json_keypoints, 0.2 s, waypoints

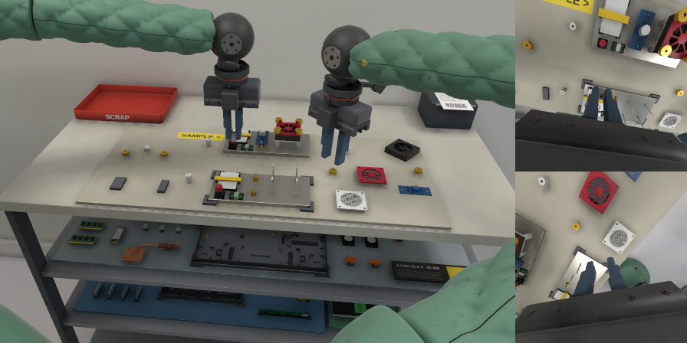R 715 -259 110, -1 1 -100, -57 -82 0, 24. L 757 -41 105, 0 0 -100, 14 -99 0, 10. Camera -12 -280 569, 79 19 -58, 24 -97 1
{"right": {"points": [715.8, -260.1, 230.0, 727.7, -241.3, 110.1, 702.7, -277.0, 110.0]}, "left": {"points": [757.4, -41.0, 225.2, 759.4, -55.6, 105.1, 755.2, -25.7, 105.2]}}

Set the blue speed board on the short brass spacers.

{"right": {"points": [747.5, -359.7, 215.2, 767.6, -349.1, 95.4, 728.9, -369.3, 95.1]}, "left": {"points": [725.3, -128.0, 229.1, 726.9, -137.5, 109.0, 724.0, -117.7, 109.1]}}
